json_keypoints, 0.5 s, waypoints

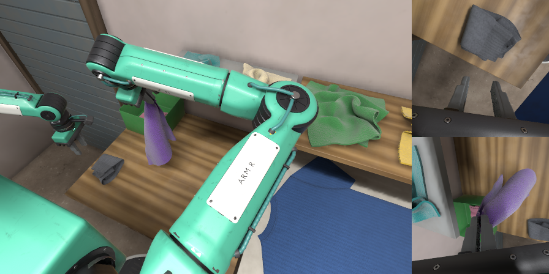R 524 39 389, 48 4 -88, -87 -9 -48, 4. L 405 344 135, 0 0 -100, -95 -31 0, 35. Base. Camera 119 -328 808, 60 27 -75, 41 -91 -1
{"right": {"points": [466.4, 34.6, 493.9, 534.0, 40.0, 394.2, 513.2, 38.0, 382.8]}, "left": {"points": [405.6, 344.0, 255.0, 379.3, 335.1, 135.1, 431.3, 352.1, 134.9]}, "base": [0.0, 0.0, 0.000]}

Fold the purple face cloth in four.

{"right": {"points": [474.5, 48.1, 491.9, 541.2, 52.2, 391.6, 522.9, 50.7, 381.6]}, "left": {"points": [405.5, 343.9, 255.0, 379.3, 335.0, 135.1, 431.3, 352.0, 134.9]}, "base": [-0.2, -0.1, 0.000]}
